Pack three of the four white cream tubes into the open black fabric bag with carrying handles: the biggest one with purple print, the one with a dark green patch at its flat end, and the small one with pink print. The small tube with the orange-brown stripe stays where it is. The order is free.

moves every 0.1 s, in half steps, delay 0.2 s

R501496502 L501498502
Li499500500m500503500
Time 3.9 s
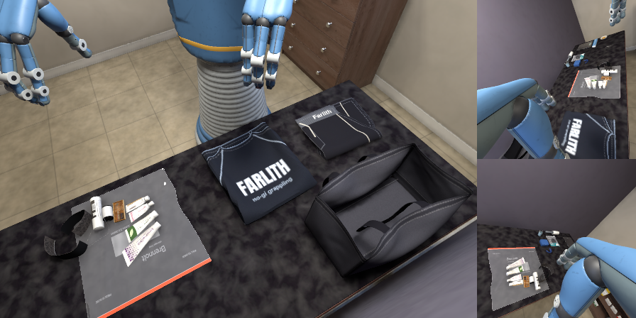C556 R380603391500600500469500405154t526483696i537667699m507668700r478668694e346503521 L507611406500600500531500595154t527517696i537333698m507332700r478331694e498474515

Li497500500m500531498r500517502
Li493500499m501569477r500566490
R501498504 Li492500499m503584440r502593454
Li493500499m503559434r504577417
Lm503524454r504534428
Li499500500
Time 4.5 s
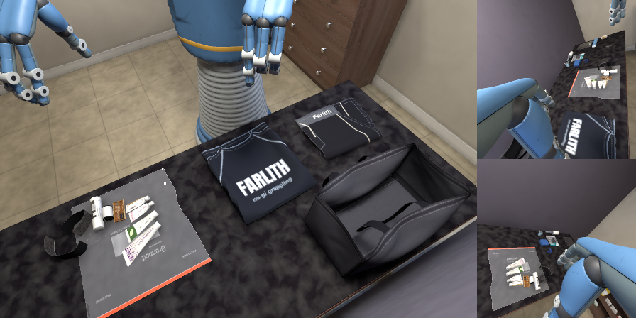C556 R380603391500600500469500405154t526483696i537667699m507668700r478668694e346503520 L507611406500600500531500595122t527517696i530333698m508406672r478402679e498474515

Lm500502490r500499490
Lm500501493
Le513500485
Le537490486
Le561484484
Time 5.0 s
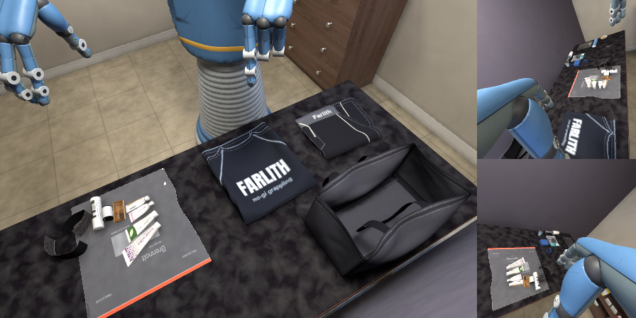C556 R380603391500600500469500405154t526483696i537667699m507668700r478668694e346503520 L507611406500600500531500595110t527518696i527333697m511430621r482435607e498474515

R501496502 Le571482483
Le574484481
Le572486481
Le570490480
Le566492481
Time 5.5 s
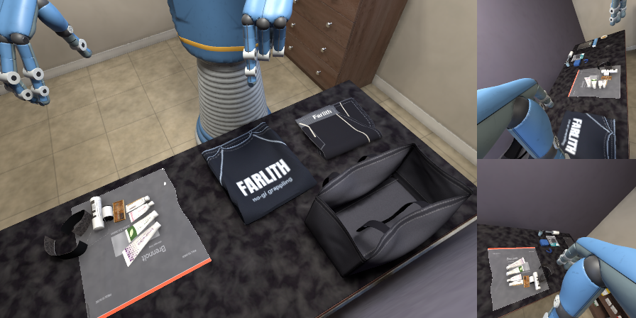C556 R380603391500600500469500405154t526483696i537667699m507668700r478668694e346503521 L507611406500600500531500595110t527518696i527333697m511430620r482435607e510470515

Le558496479
L496500501499500502500t500495501i500513502e551500475
L486510492499496504500t500488502i500519502e540506461
L472522482500490506500t500488501i500517501e541512443
L460536474502484509500t500487500i500513500
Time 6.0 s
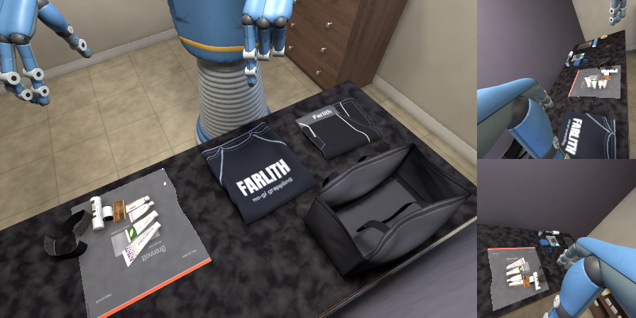C556 R380603391500600500469500405154t526483696i537667699m507668700r478668694e346503520 L507611406500600500531500595107t527517697i527337699m511430620r482435607e525468514

L449546467501482511500t500491500i500513500e603534394
L437558459502478513500t500488500i500513500e629554368
L425566448499474516500t500487500i500513500e627576347
L419572442501470519500t500488500i499512499e593594341
L415576441500468521500t500489500i500512493e556602346
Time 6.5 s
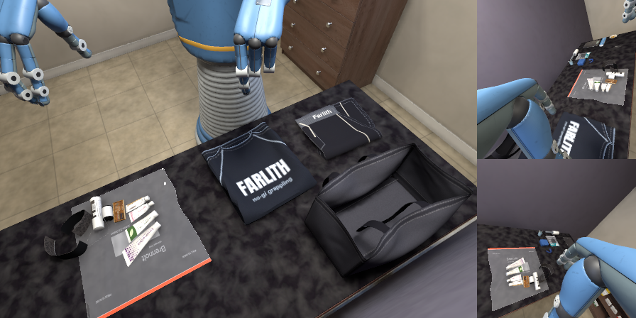C556 R379603391500600500469500405154t526483696i537667699m507668700r478668694e346503520 L498620400495600502520499598074t526497698i527365700m511430620r482435607e539472499

L411576439500468521500t500489500i502511486e511598360
L411578441500468521500t500490500i504512481e478596371
L411578441498468520500t500490496i503510487e463600381
L411580441498468520500t501490490i502508494
L413582442498468520500t502489483i500502499
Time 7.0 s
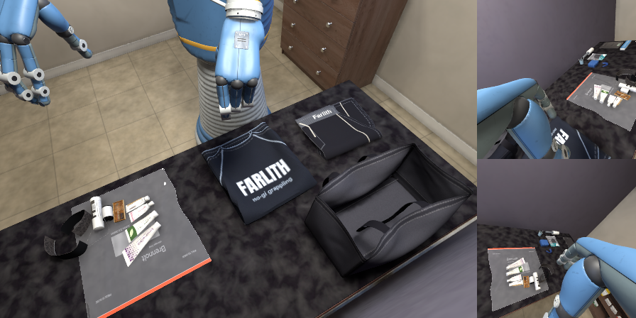C556 R380603391500600500469500405154t526483696i537667699m507668700r478668694e346503521 L480636387482598502497498600044t527478698i529386685m511430620r482435607e546489471

L412582444500468521500t502491482i500502499
L412582444500468521500t501490488
L410582443500468521500t500497501i501503499r500500499
L410582443498468520500t500498505i501507498m500500496r500500496
L410582443499468518500t500501499i500500501m500499500r500501500
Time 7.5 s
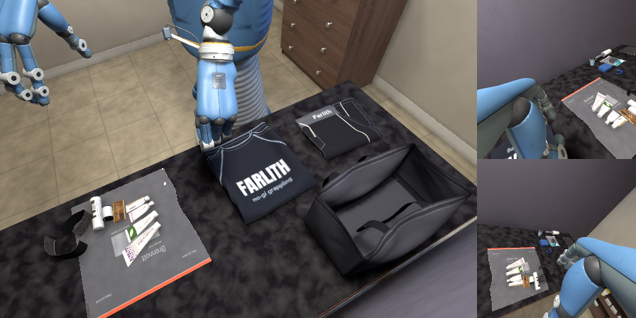C556 R380603391500600500469500405154t526483696i537667699m507668700r478668694e346503521 L460654373469595497473494596023t529461677i531393678m511430620r482435607e534508452

L412582444499468518500t500498495i499498501r500500501
L412580444498468520500
L417578447499470518500i500499500m500500501
L422572453499472518500t500497500
L432562460498476514500
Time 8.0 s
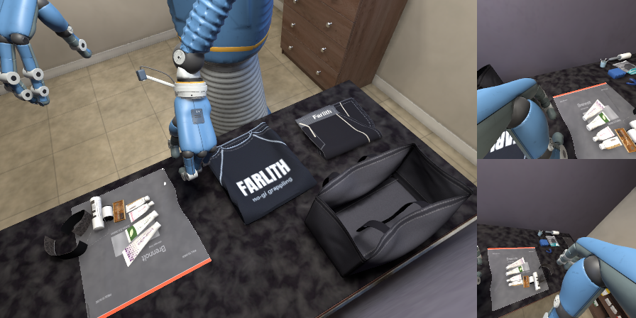C556 R379603391500600500469500405154t526483696i537667699m507668700r478668694e346503521 L441672360459591491452487587021t529458676i531394678m511430619r482435606e518530441

L443552467496480513500t500498500
L455538475497484512500
L466528482497488510500
L478516490498492506500
hold
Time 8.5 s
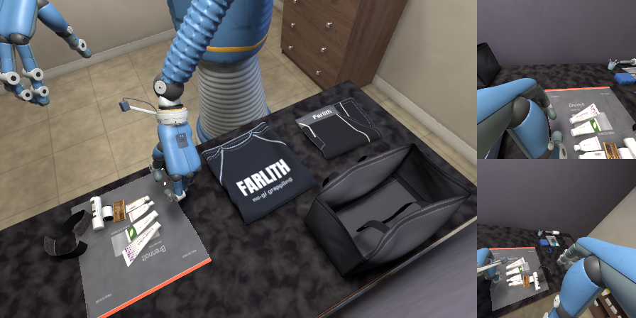C556 R379603391500600500469500405154t526483696i537667699m507668700r478668694e346503521 L426685350452586484440481577018t529456676i531394678m511430620r482435606e506549437

hold
hold
hold
hold
hold
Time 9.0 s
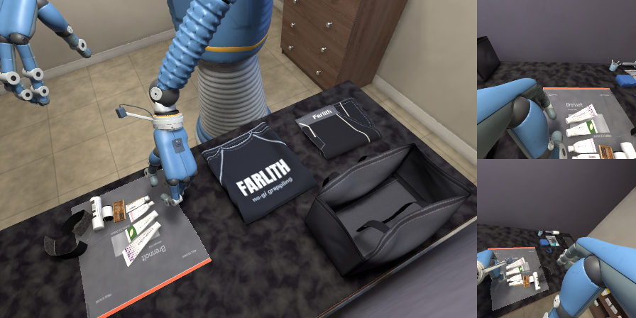C556 R379603391500600500469500405154t526483696i537667699m507668700r478668694e345503521 L423688348451585481437480575018t529456676i531394678m511430620r482435606e503553437

L503494505
hold
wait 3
R501500502 L503500503
R501512502e502528484 L503512503e499536496
R501530502e502546484 L503528503e499554496
